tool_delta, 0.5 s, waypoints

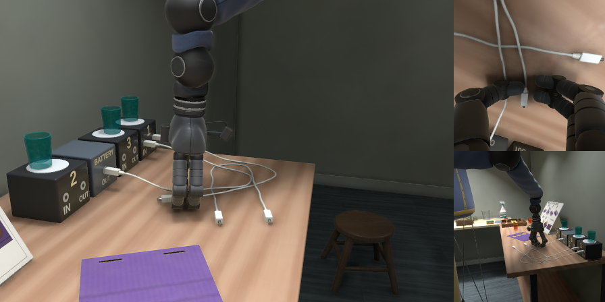R -79 361 772, -7 100 0, 19 1 -98, 16, tips 0 -20 158, 15 18 160, -15 18 160. Camera 365, 1 31 95, 100 -2 0

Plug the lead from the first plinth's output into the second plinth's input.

R500502501500500499501t500500501i500500500m500500500
